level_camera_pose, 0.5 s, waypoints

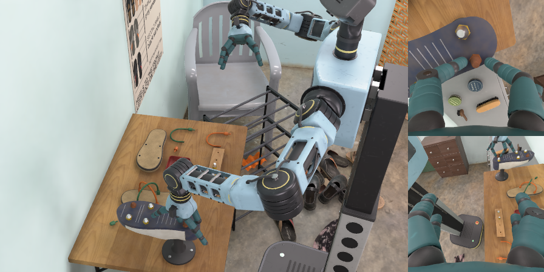R 127 923 1419, -1 51 -86, -97 19 13, 112, tips 19 -66 131, 19 66 131, -19 66 131, -19 -66 131. L -61 1159 906, 0 100 0, 84 0 -54, 24, tips 18 20 131, 19 -20 131, -19 -89 117, -19 91 116. Base. Camera 1341, 0 66 75, 100 0 0
R532731605499551414403519513112t500500500i500500500m500500500r500500500 L485790477500600500584500446024t500500500i500500500m500500500r500500500 B500500500

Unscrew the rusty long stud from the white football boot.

L485790477500600500584500446000t500492500i500505500m500498498r500501499 B500501500
